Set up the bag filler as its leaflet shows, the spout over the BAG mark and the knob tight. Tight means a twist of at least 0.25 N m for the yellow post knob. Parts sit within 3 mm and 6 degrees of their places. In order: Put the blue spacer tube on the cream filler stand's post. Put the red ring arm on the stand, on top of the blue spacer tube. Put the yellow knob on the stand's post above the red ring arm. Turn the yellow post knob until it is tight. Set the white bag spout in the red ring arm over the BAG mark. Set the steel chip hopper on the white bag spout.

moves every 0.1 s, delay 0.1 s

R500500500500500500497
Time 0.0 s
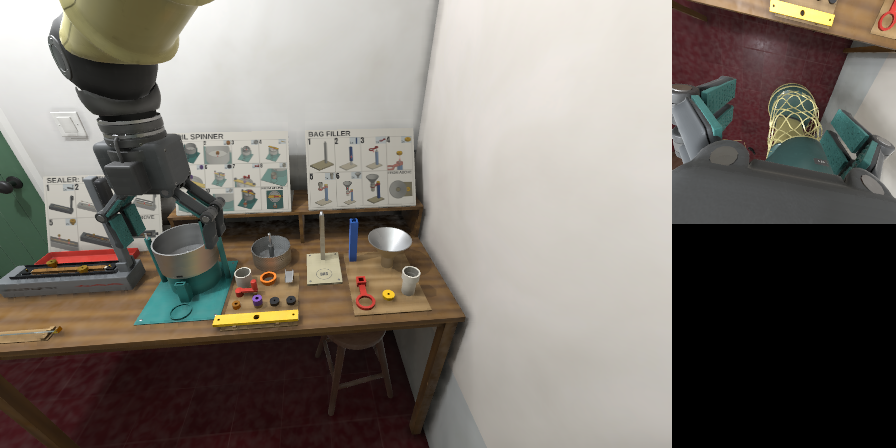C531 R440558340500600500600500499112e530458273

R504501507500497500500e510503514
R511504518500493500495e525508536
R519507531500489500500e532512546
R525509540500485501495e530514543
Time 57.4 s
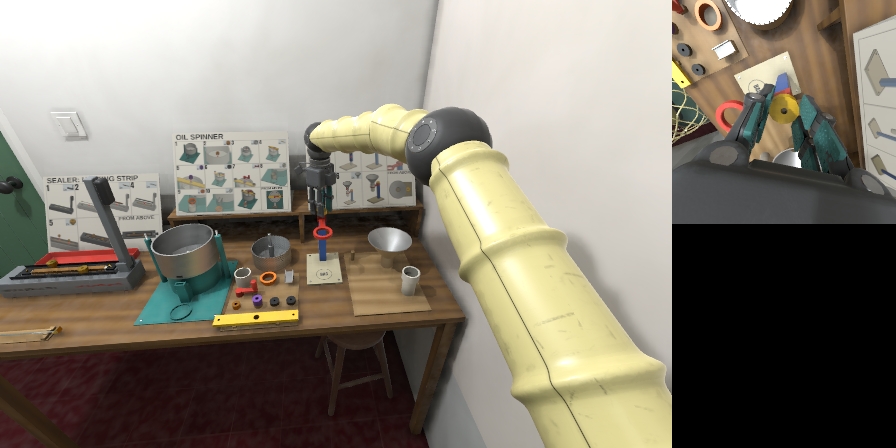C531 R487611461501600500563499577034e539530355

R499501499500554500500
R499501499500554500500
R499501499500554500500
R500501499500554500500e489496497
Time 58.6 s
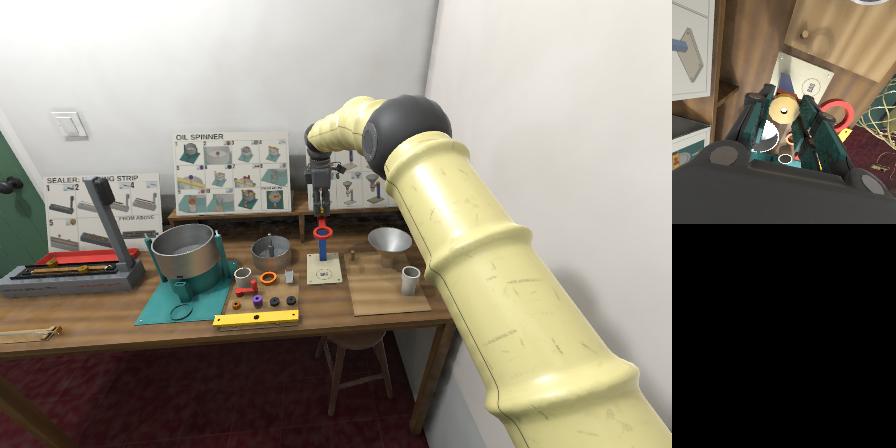C531 R487611461501600500504500400034e522525349

R500502500500554500500
R500502500500554500500
R500502500500546500500
R500502500500525500500
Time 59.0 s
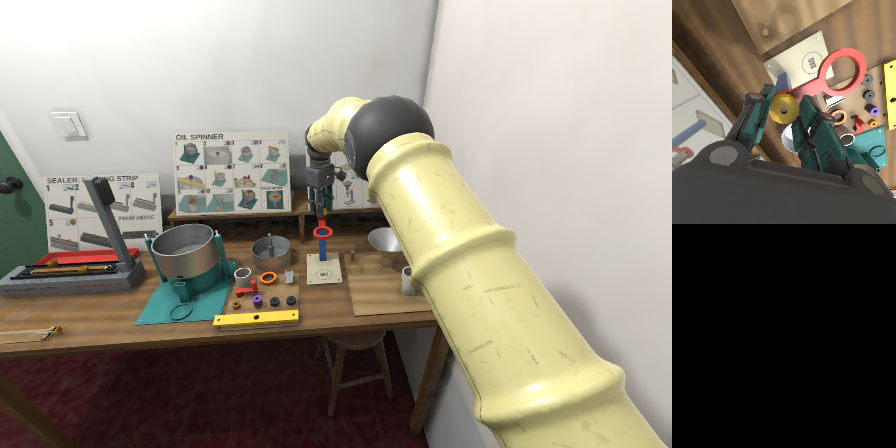C531 R487611461500600500431501427034e516525347

hold
hold
R500502500500500500515
R500502500500500500512
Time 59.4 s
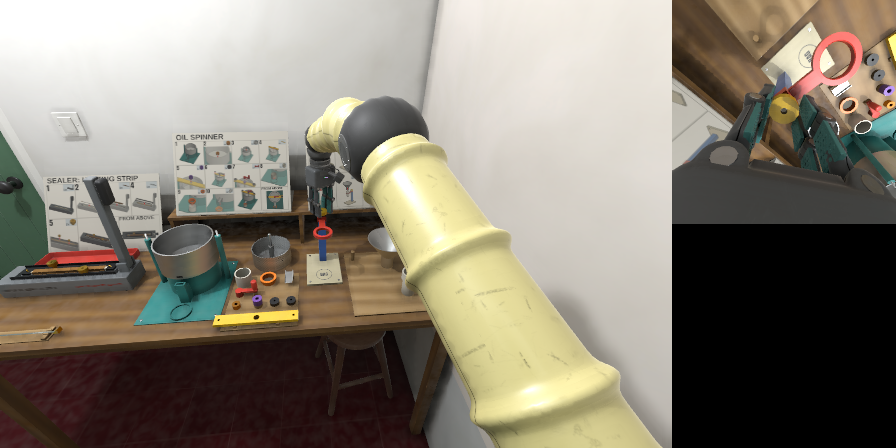C531 R486611461500600500422501437035e514526347

hold
hold
R500499499500498500500
R500500500500482500500
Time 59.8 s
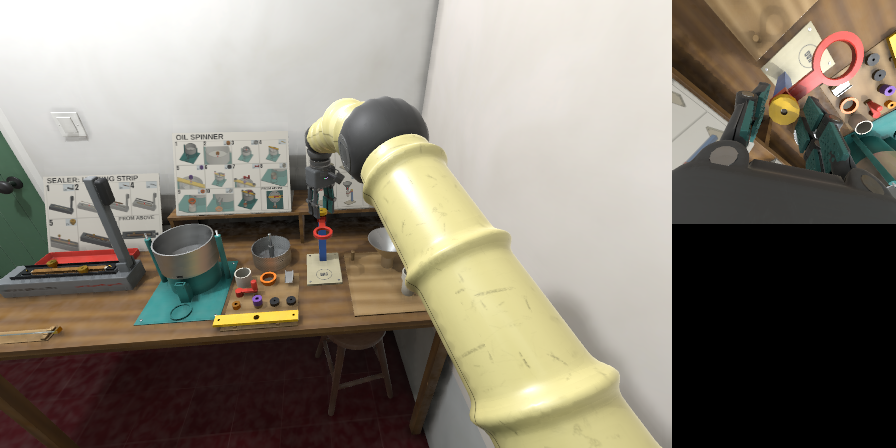C531 R487611461500600500422501437047e514526347

R500500500500461500500
R501500500500449499500
R500499499500446500500e517499505
R499499499500446500500
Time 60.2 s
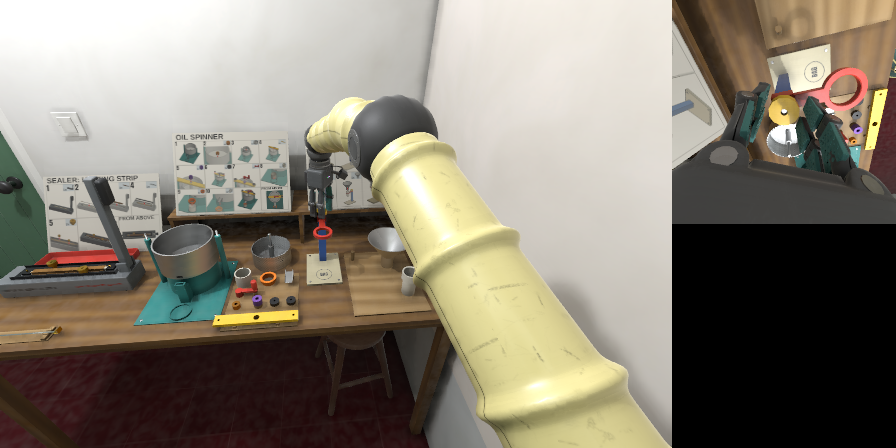C531 R487611461501600500470501405047e517525347

R500499500500446500500
R500500500500446500500
R499499500500446500500
R500499500500446500500
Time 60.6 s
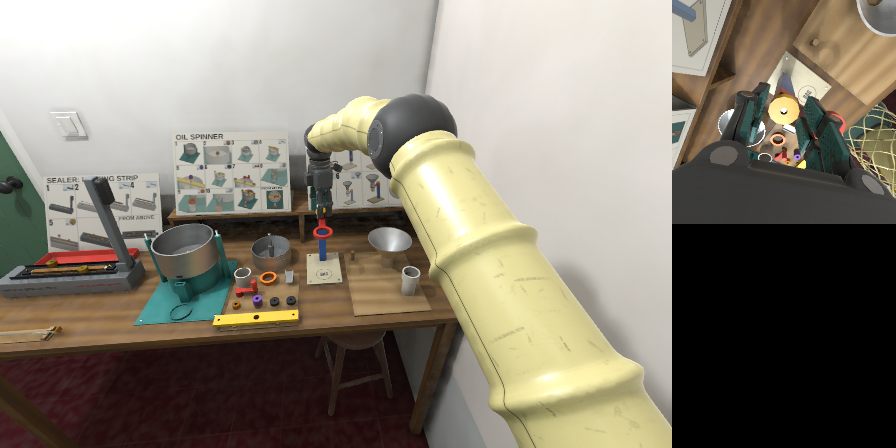C531 R487611461501600500548500412047e524525349

R500499500500446500500
R500500500500446500500e516505506
R499500499500446500500
R500500499500446500500
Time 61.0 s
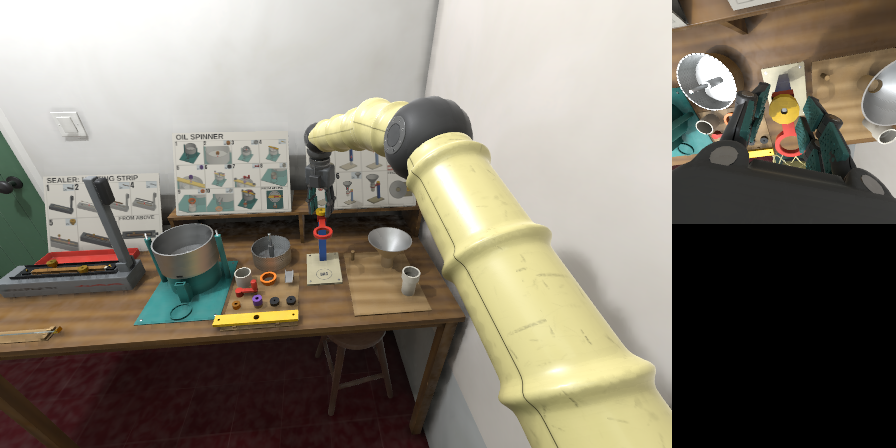C531 R487611461501600500597499474047e530526351

R500499500500446500500
R500500500500447500500
R500500500500446500500
R499500500500446500500
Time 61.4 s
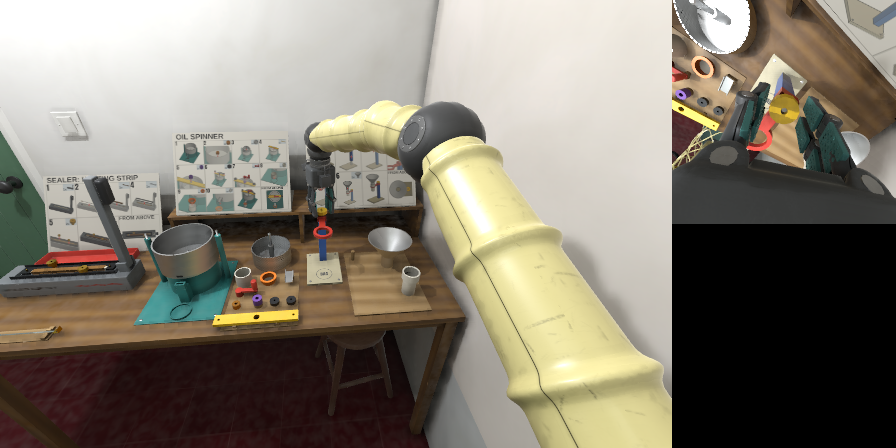C531 R487611461501600500586499551047e535528353

R500500500500446500500e513508505
R500500500500446500500
R500499500500446500500
R500499499500446500500
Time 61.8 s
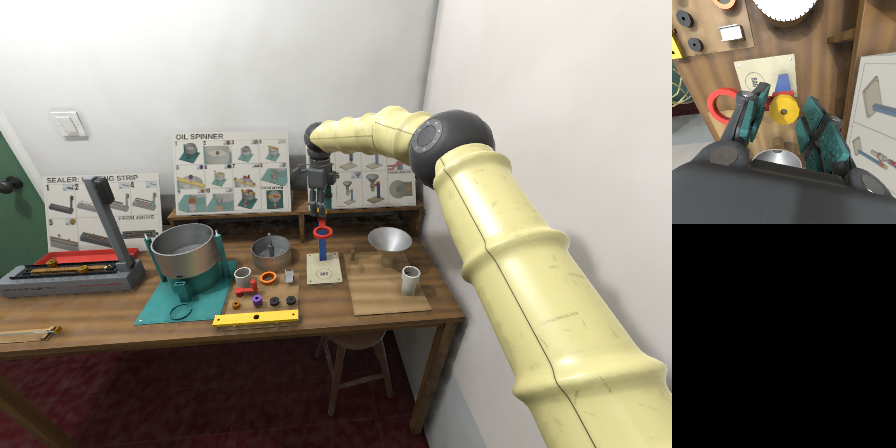C531 R487611461501600500522500598047e540531355

R499500499500447500500
R500500500501446500500e511507505
R500500500501446500500
R501500500500446500500
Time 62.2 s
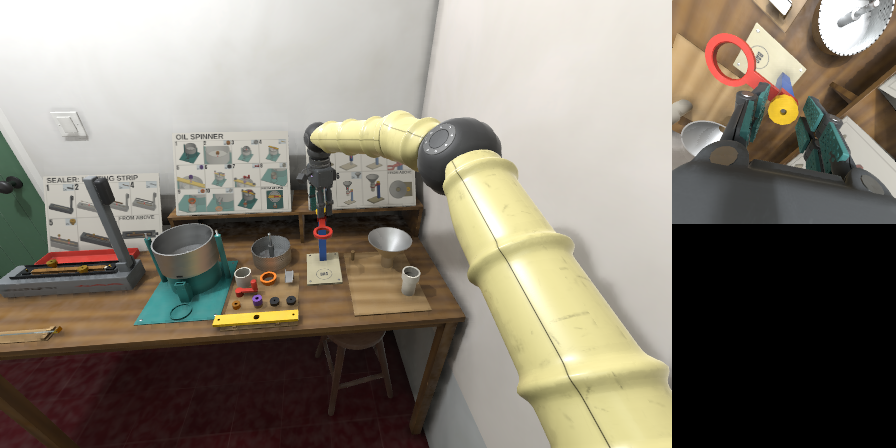C531 R487611461501600500445500584047e544534357

R499500499500447500500
R499500500500464500500
R500499500500485500500
hold
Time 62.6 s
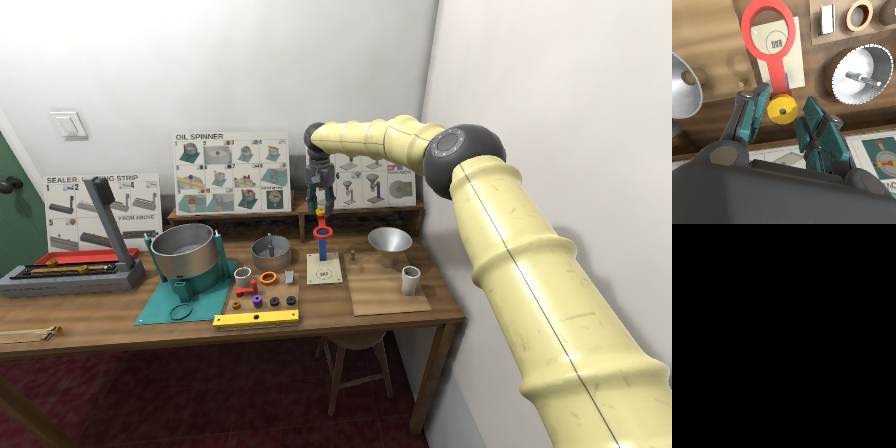C531 R486611461501600500407501536047e547536358

R500500500500501500460
R500500500500501500460
R500500500500500500460
R499499500500500500465
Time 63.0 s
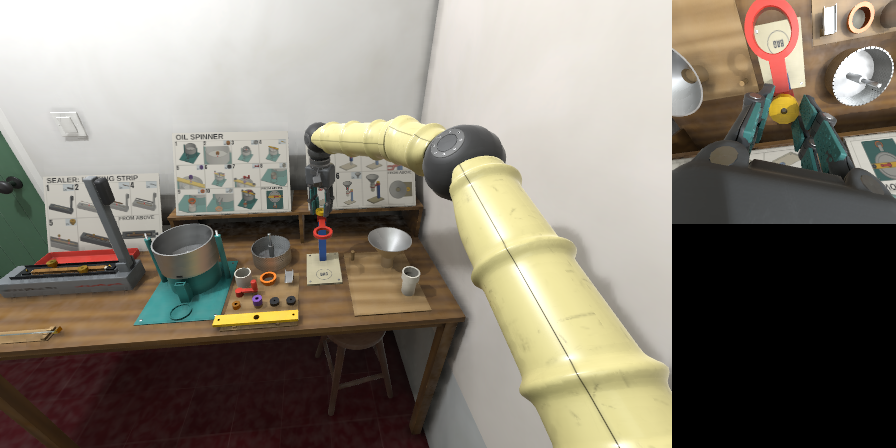C531 R487611461501600500407501536035e547537358

R499499500500502500500
R499500500500518500500e499499499
R499500500500540500500
R499500500500552500500
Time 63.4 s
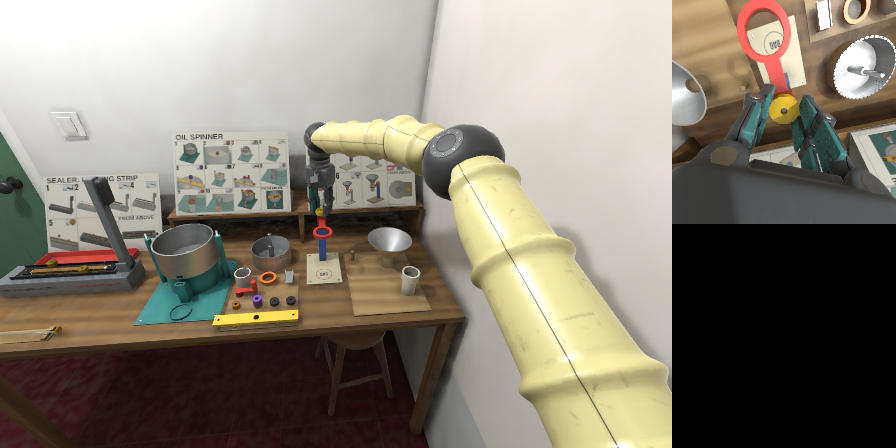C531 R487611461501600500415501553034e547537358

R499500500500554500500e493493496
R499500500500555500500
R499500500500555500500
R499500500500555500500
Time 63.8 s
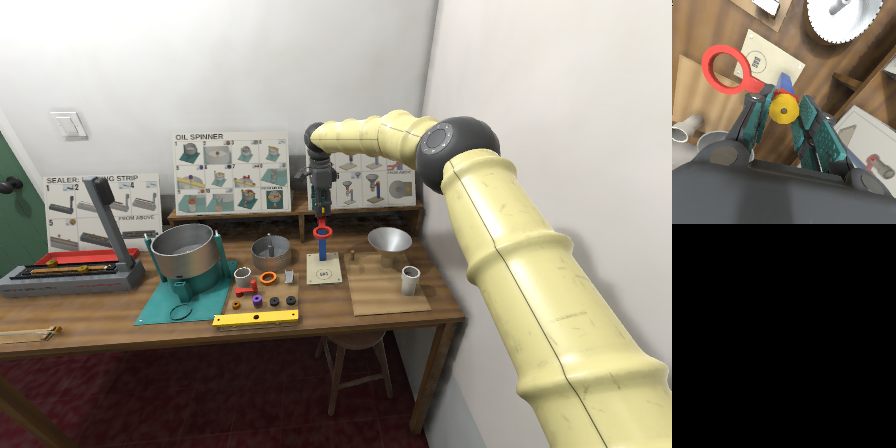C531 R487611461501600500480500598034e543533357

R499500500500555500500e491494497
R499500500500555500500
R499500500500555500500
R499500500500555500500
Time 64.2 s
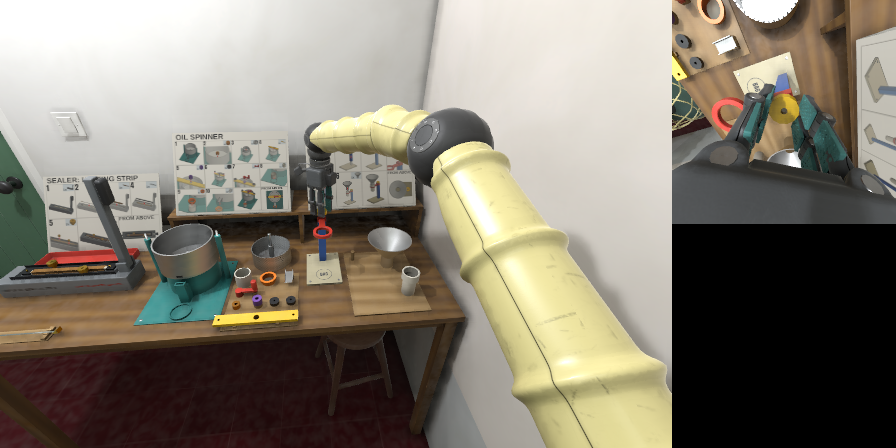C531 R487611461501600500558499582034e539530355

R499501500500555500500
R499501500500555500500e490496497
R499501500500555500500
R499501500500555500500
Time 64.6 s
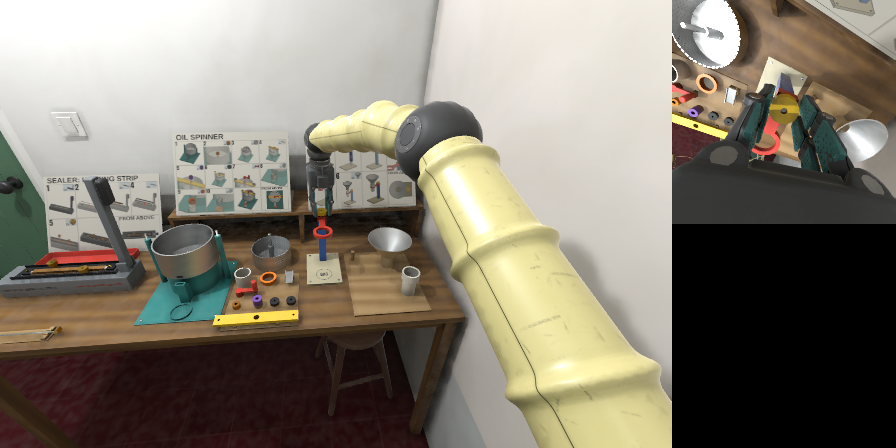C531 R487611461501600501599499513034e534528353

R499501500500554500500
R499501500500555500500
R500501500500554500500
R500501500500554500500
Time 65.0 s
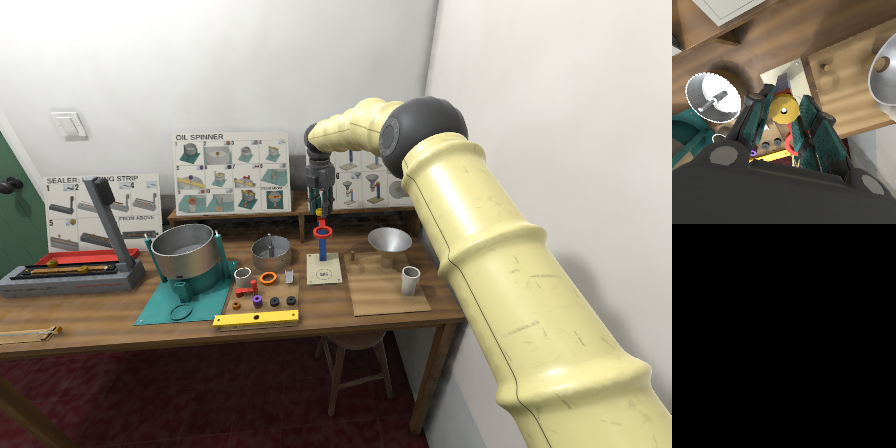C531 R487611461501600500578499437034e528526351

R500501500500555500500e489499496
R500501500500555500500
R500501500500555500500
R500501500500550500500
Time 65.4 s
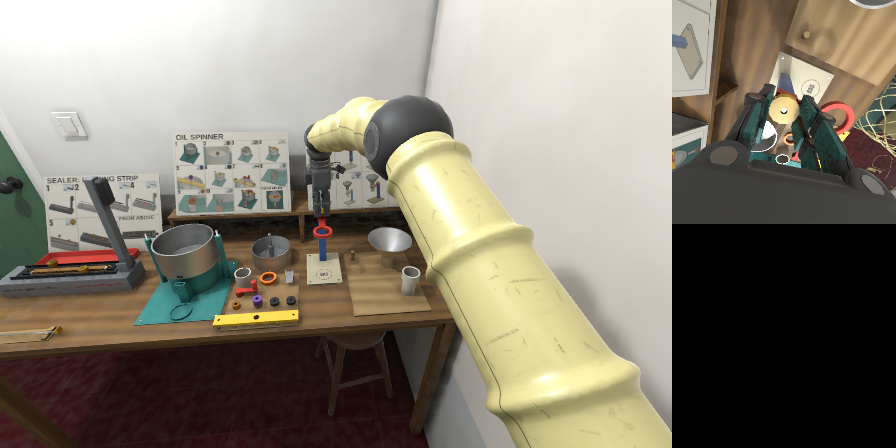C531 R487611461501600500507500400034e523526349

R500502500500543500500
R500502500500536500500
R500502500500531500500
R500502500500527500500
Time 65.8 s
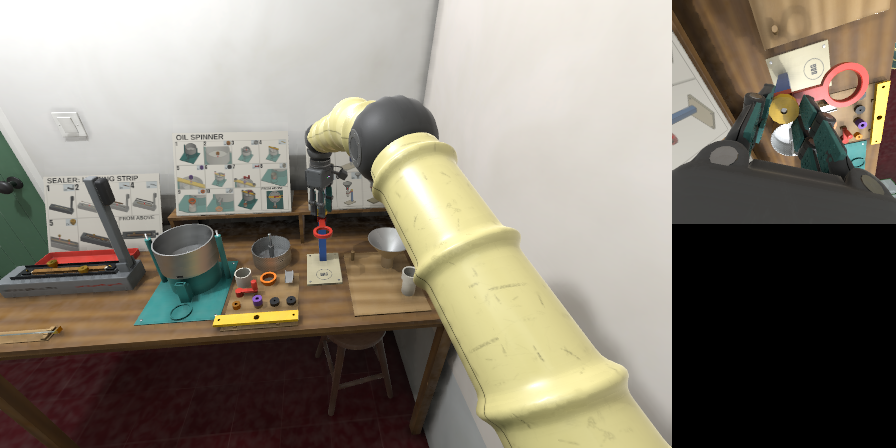C531 R487611461501600500449500414034e517526348

R500502500500523500500
R500502500500518499500
R500502500500514499500
R500502500500510500500
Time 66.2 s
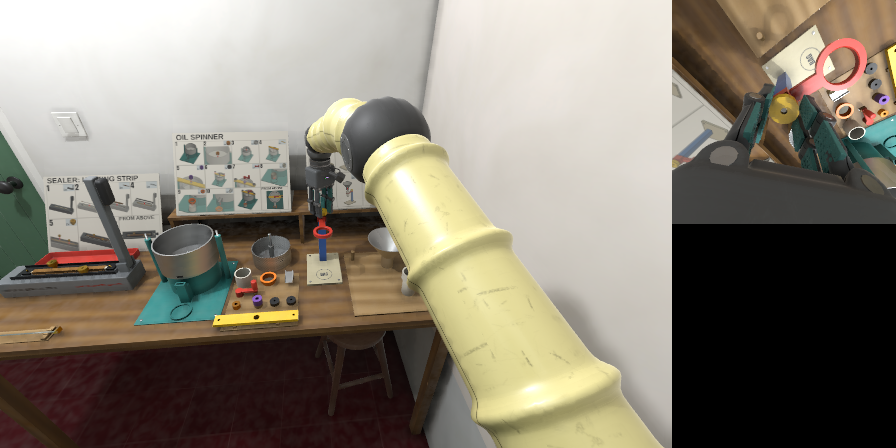C531 R486611461501600500427501432035e515526347

hold
hold
R500502500500502500521
hold
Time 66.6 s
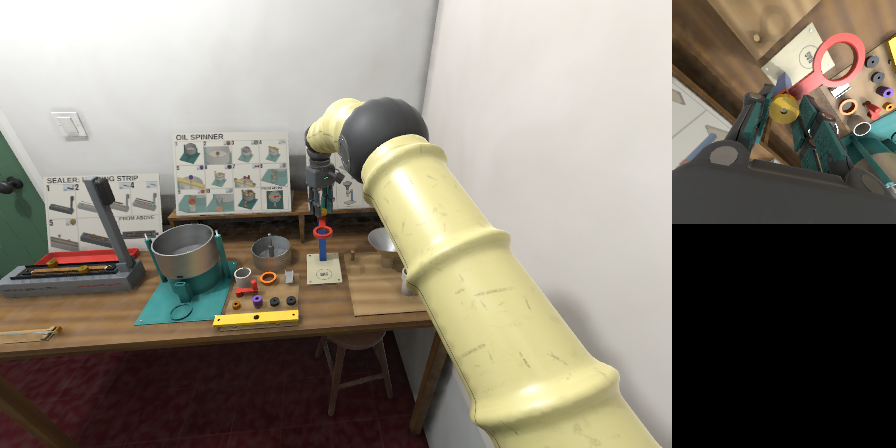C531 R486611461501600500423501436036e514526347

hold
hold
R501498499
R502489499
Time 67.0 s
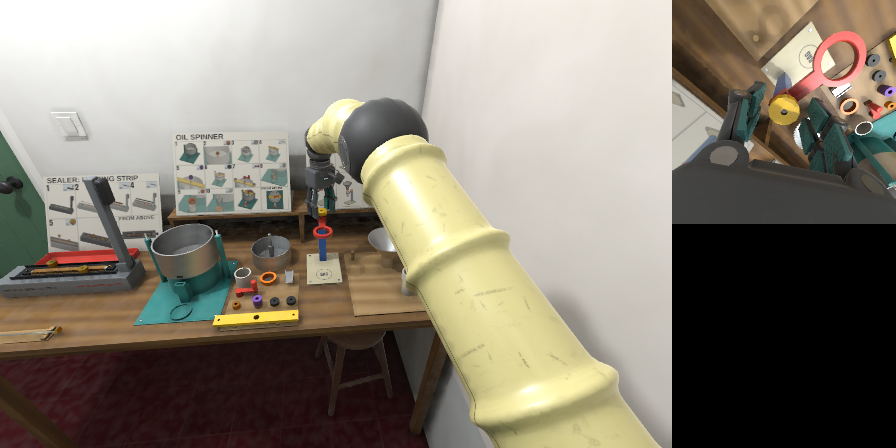C531 R487612461501600500423501437056e514526347

R505479497500499500503
R517481489500496500500
R533491480500493500503e518463485
R543501475500492500500e524461484
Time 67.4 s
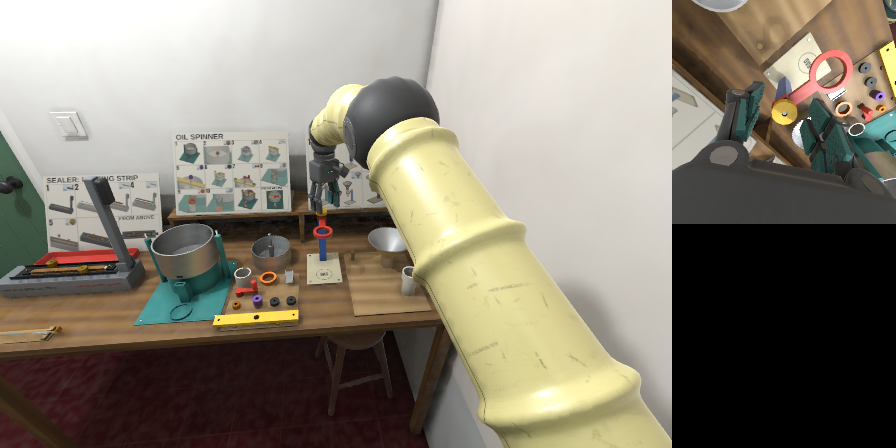C531 R492606458501600500425501434061e516520344

R545505474500492500500e525465485
R544508473499491500503
R544507474499491499505
R544508474500491499500
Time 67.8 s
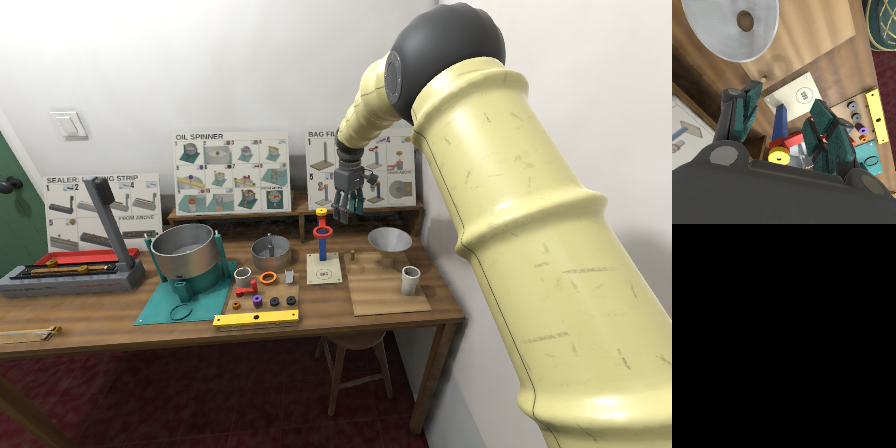C531 R511608446500600500434501425066e526504337

R544508474500492500500
R544507474499492500500
R545507474499491500505e533482489
R544508475500491500500e534484489
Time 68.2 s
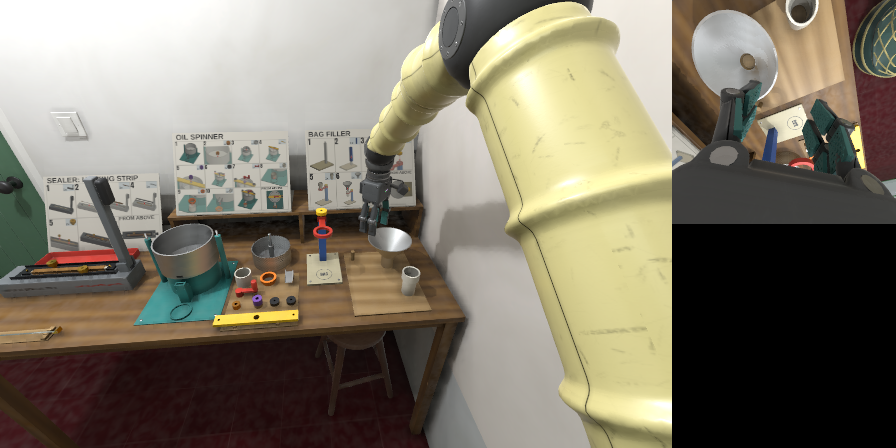C531 R530612435500600501444501417069e538494332

R544508475500491499500e532486489
R542513475499492499500
R539519477499493500503
R531531482500494500500
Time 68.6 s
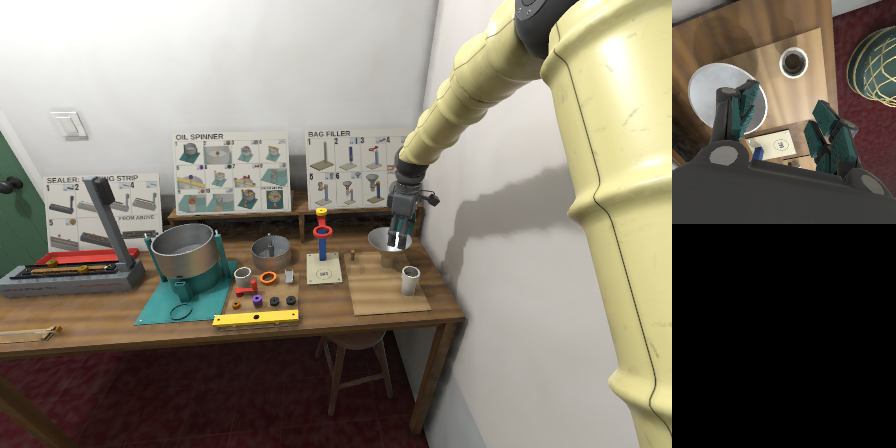C531 R549616425501600500456501410073e552488328

R520540488500496499500
R509538494
R502529498e504514513
R500516499500500500500e504508508
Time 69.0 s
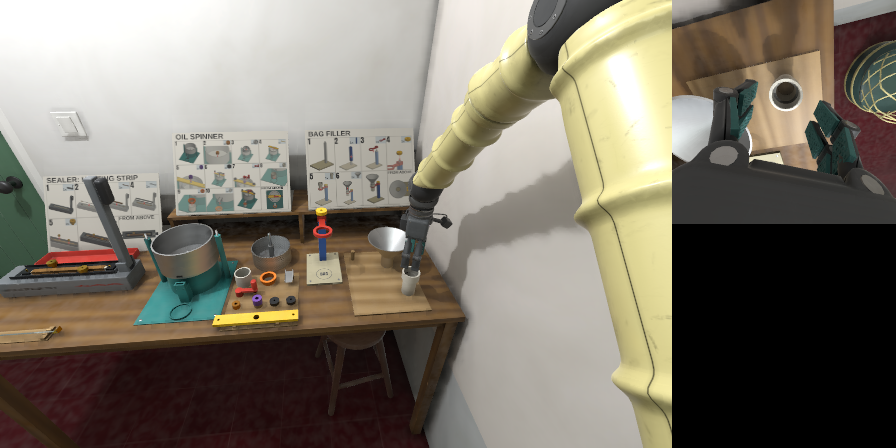C531 R557632420501600500460501408074e558492331

hold
hold
hold
R499500500
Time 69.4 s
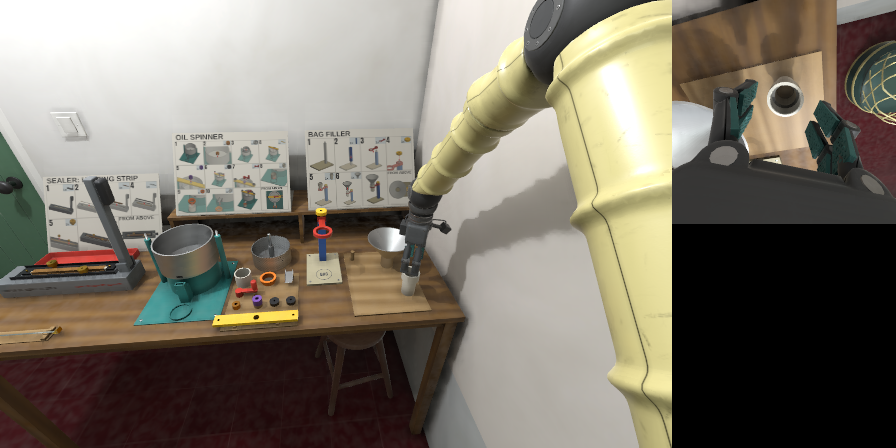C531 R557635420501600500460501408074e559494333

hold
R500504500500500500497
R500514499
R500522498
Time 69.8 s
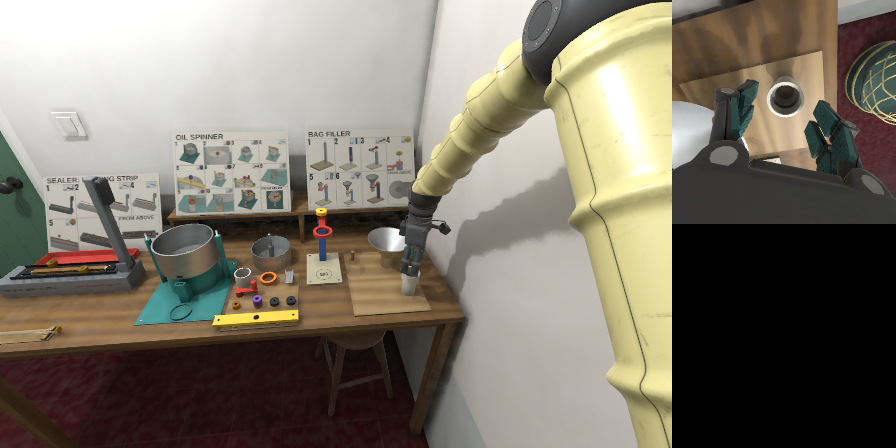C531 R557636420501600500460501408071e559494333

R500524497
R500518498500500500500
R500510498
hold
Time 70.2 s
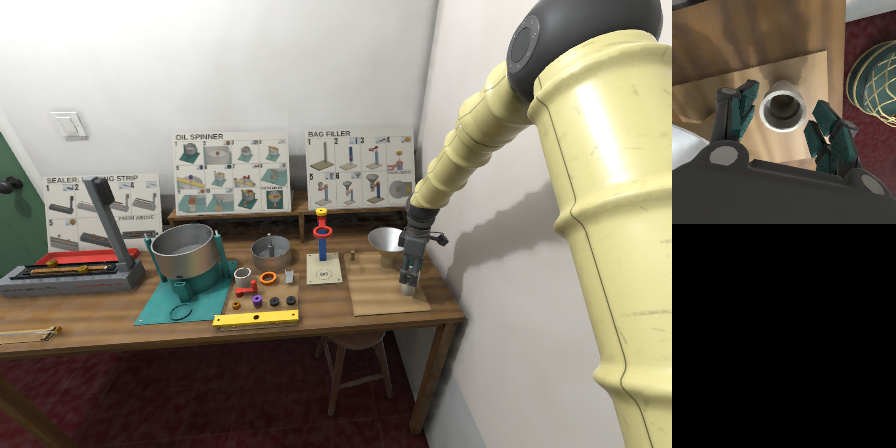C531 R557645419501600500460500408071e558499337

hold
R499499500500500500460
R499499500500500500460
R500499500500500500460
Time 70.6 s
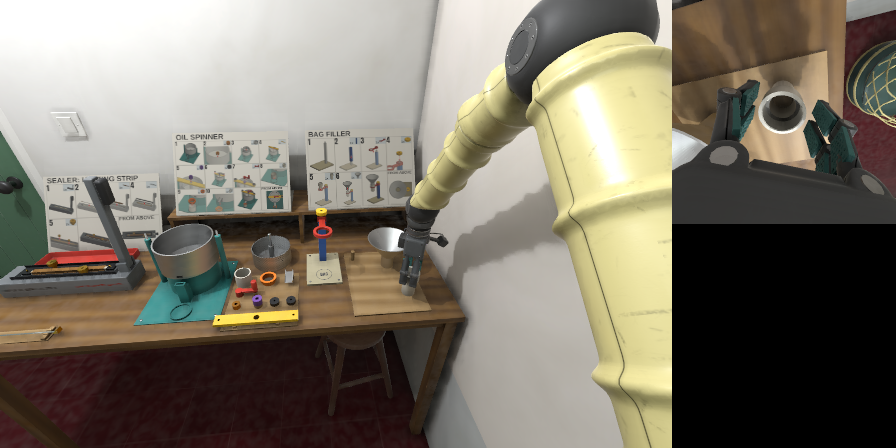C531 R557645419501600500460500408063e558499337

R500499500500500500460
R500500500500500500490
R500500500500500500490
R500500499500500500490
hold
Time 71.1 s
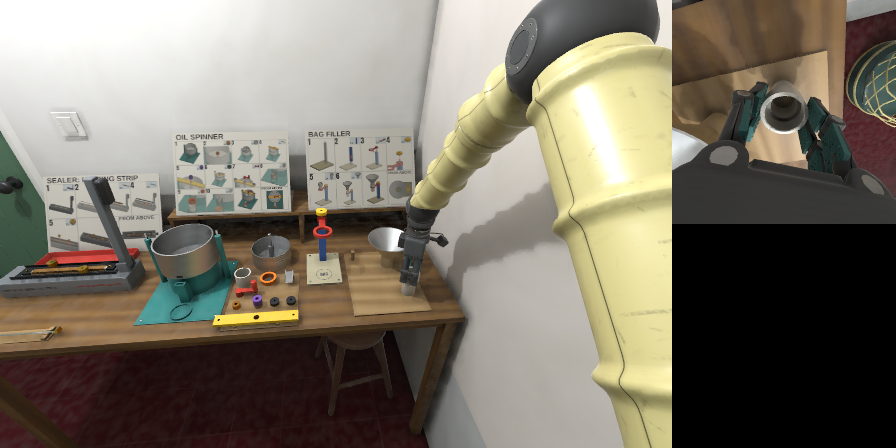C531 R557645419501600500460500408052e558499337

hold
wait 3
R499485500
R499469500e502484486
R499453500e503477479
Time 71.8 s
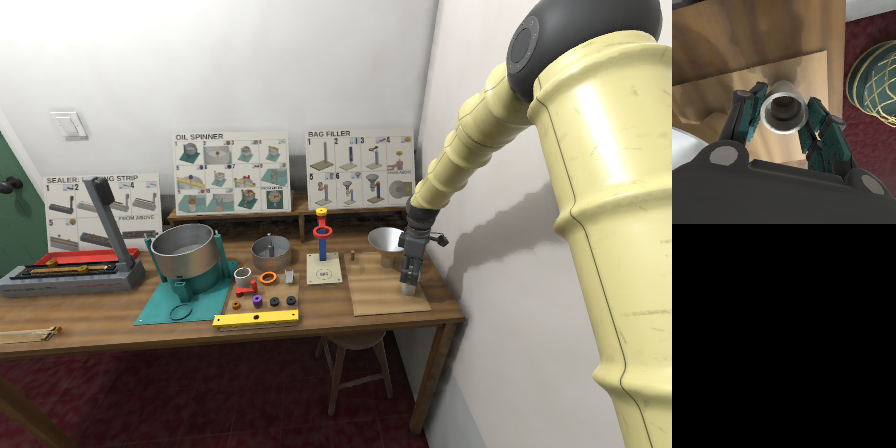C531 R557643419501600500460500408052e558498336

R499447500e501474476
R495445502e497475476
R489446503e494478478
R480447505e489482481
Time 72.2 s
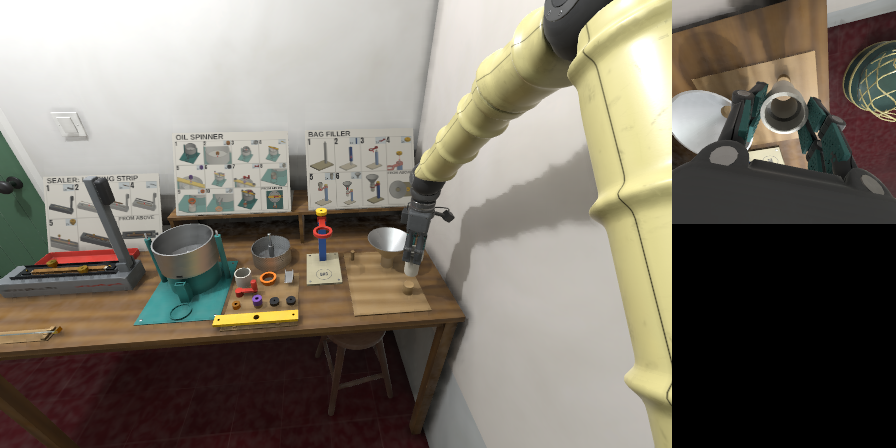C531 R556622420501600500460501408052e559487327

R473451508e484486485
R465459511e479492491
R457468513e476498497
R451478514e473503502
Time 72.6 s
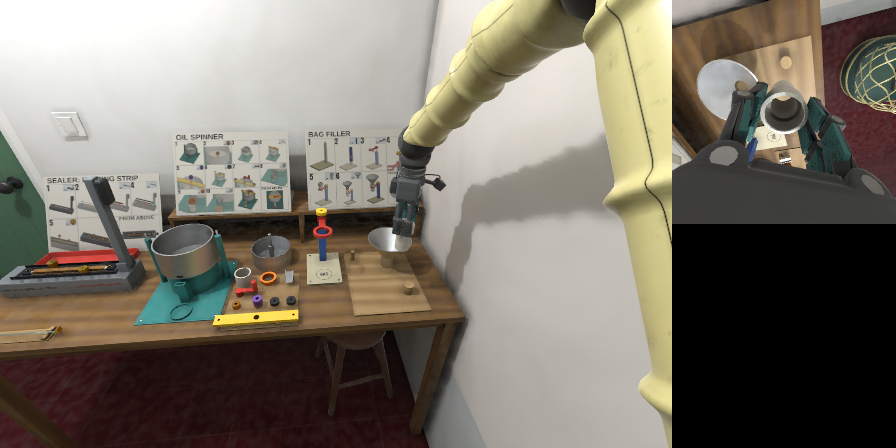C531 R545601423501600500460500408052e552481320

R448485515e471507506
R447492515e470511509
R446497515e470515510
R445500516e470517512
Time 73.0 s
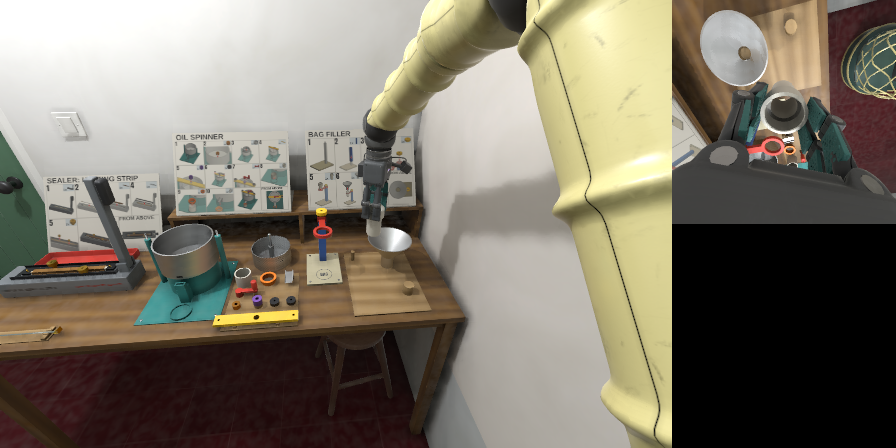C531 R524594429501600500460500408052e540484322

R445500516e470519512
R446500516e471520512
R449502514e474521512
R462507511e487518513
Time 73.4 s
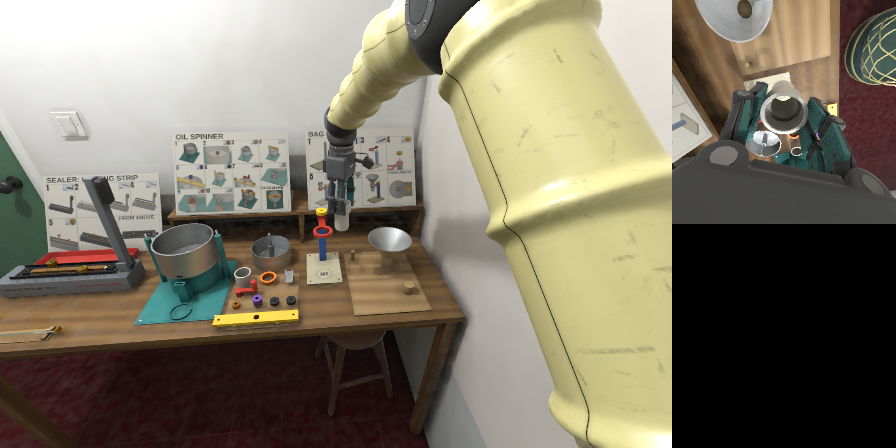C531 R500593436501600500460500408052e526492327

R478512506e500513512
R492508503e505506507
R499502501e504502503
R499499499
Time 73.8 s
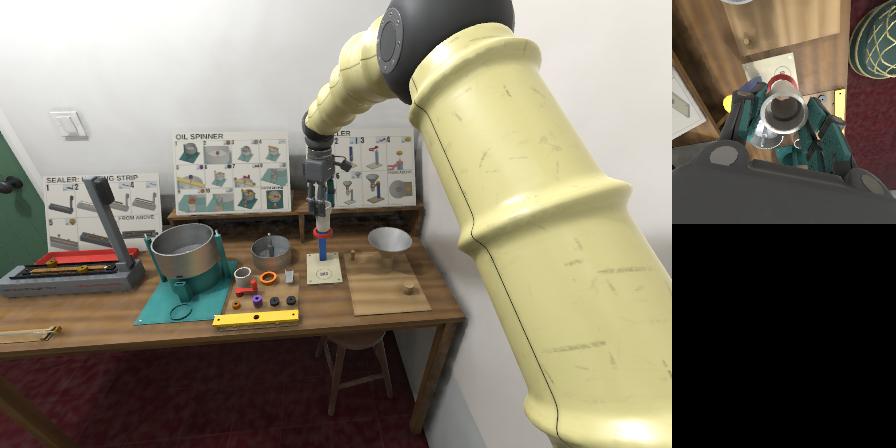C531 R488597439501600500460500408052e523498331

hold
R500500500
R501503502499500501500
R501506503498500502500
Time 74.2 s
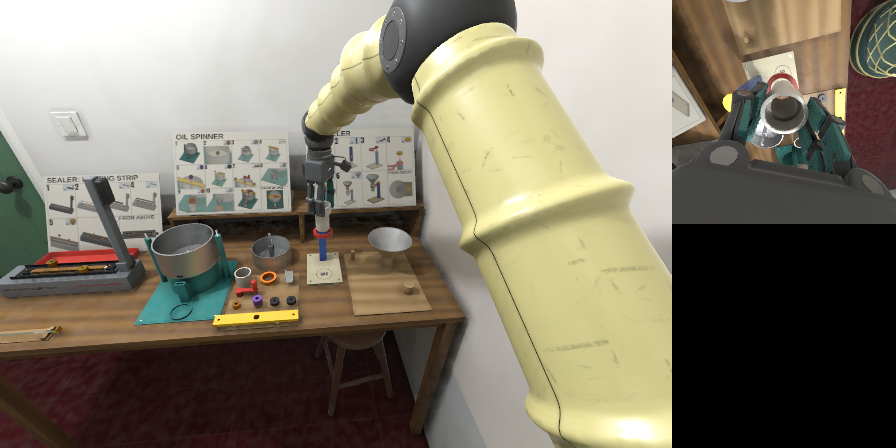C531 R488597439501600500460500408052e524498331

R501508503
R500510501
R499515499
R499521499
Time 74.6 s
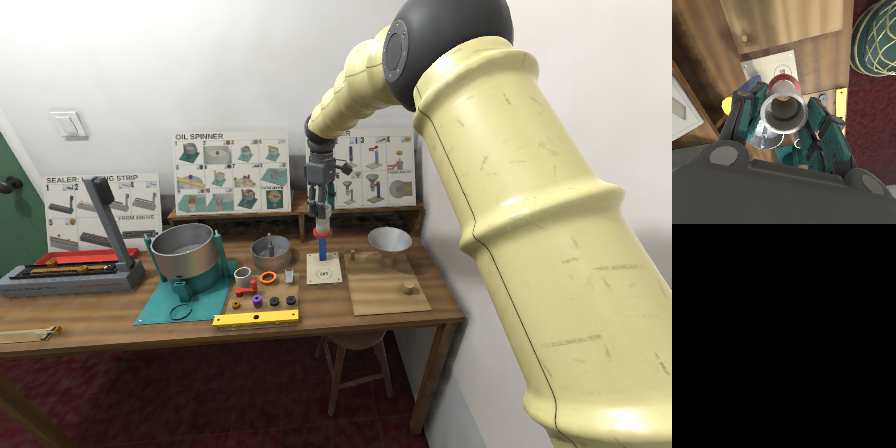C531 R488600440499600498460498408052e525500334

R500526500
R500526500
R500520499
R500513498
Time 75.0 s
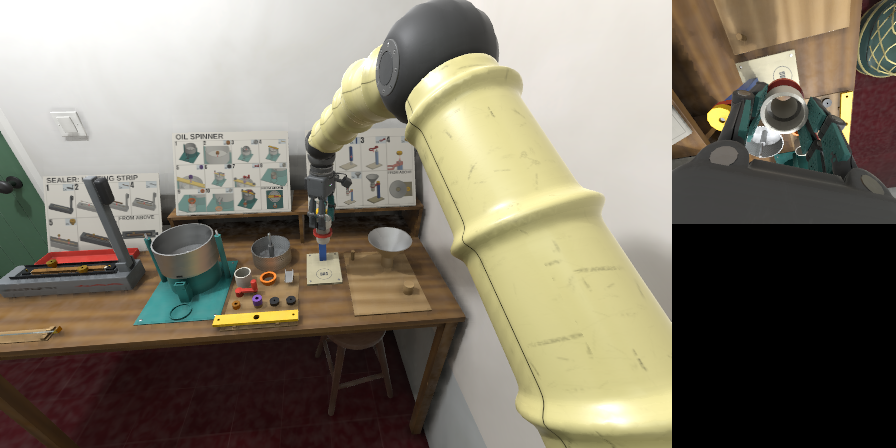C531 R488611440499600498460498408052e524504336

R500506499
hold
hold
R500501500500500500521
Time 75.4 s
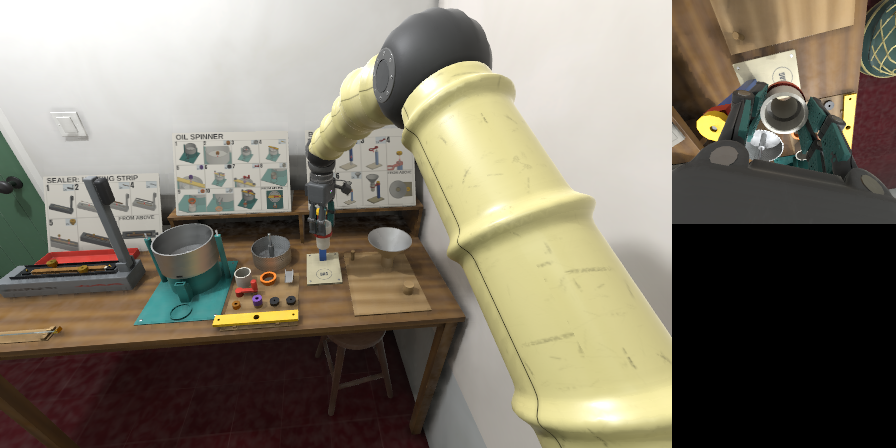C531 R488614440499600498460498408052e523505337

hold
hold
hold
hold
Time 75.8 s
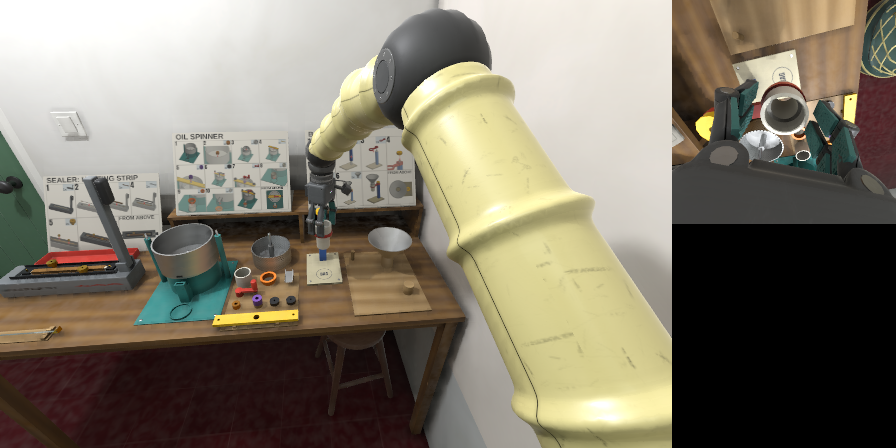C531 R488614440499600498460498408073e523505337

hold
R500493500
R500481500
R504471499498491498496e506492497
R511470498495477494500e509497501
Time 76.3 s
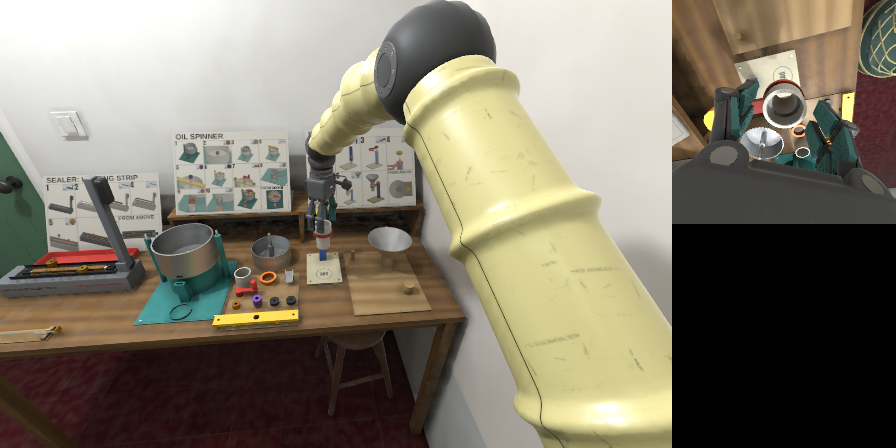C531 R489609440499600498461498408073e523504336

R517477499493466491494e507503505
R519488499492461489500e503507506
R520493499491459489496
R521496499491459489500
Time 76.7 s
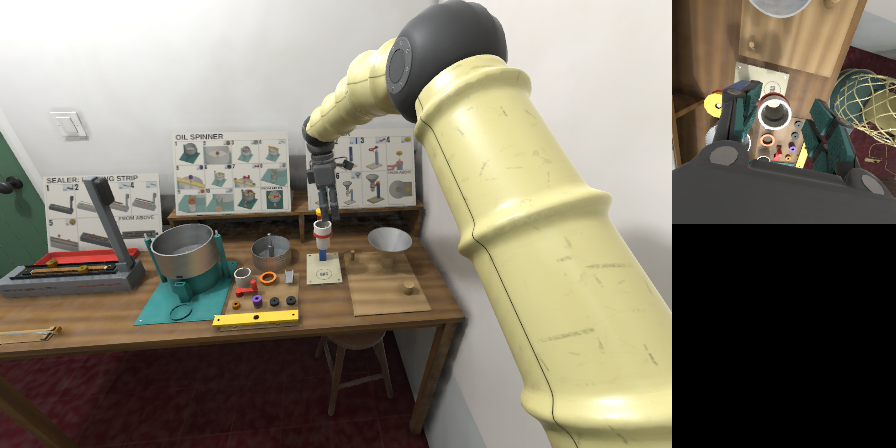C531 R496601439516598491510490401062e526504337

R521497499491459489496
R520498498491459488500
R520499499492459488496e502495496
R520500499492459489500
